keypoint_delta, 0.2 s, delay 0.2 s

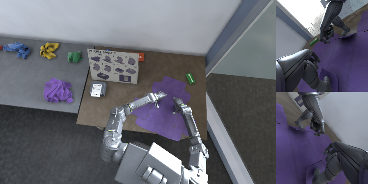R 302 1335 396, -3 99 10, -23 -11 97, 33, tips 15 8 91, 13 69 91, 5 37 62, -8 34 56, -18 33 50. L 193 1336 441, 9 99 6, -83 10 -54, 32, tips 14 -8 91, 13 -69 91, 5 -37 62, -8 -34 56, -18 -33 50. Base. Camera 1374, -1 94 35, 100 1 0

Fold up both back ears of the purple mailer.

R489499494502501496500500505t498499499i500499500m500500500r500501499l500500500 L503499488497501499504500504t498500499i500501500m500500500l500500499 B500500500
